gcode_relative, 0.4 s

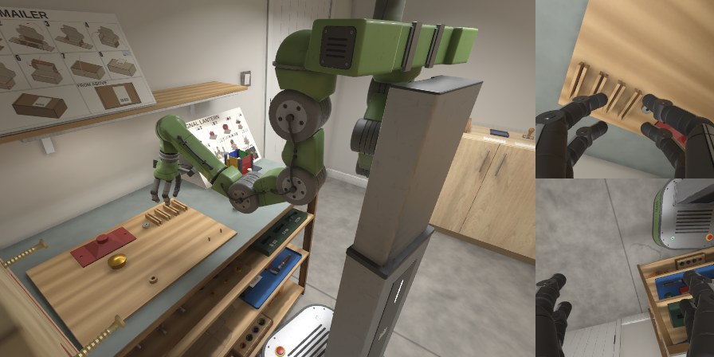R 164 -463 90, 0 0 -100, 0 100 0, 126, tips 18 -74 147, 18 74 147, -18 74 147, -18 -74 147. L 500 383 119, 16 13 -98, -65 76 -1, 38, tips 18 27 147, 18 -27 147, -18 -28 147, -18 28 146. Base. Camera -328 650 635, 66 -58 -48, -65 -76 3

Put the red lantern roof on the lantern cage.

T1 G91 G1 X0.2 Y0.4 Z0.2
T2 G91 G1 X7.8 Y88.4 Z-13.9 A1.4 B-1.8 C6.6 S38.2
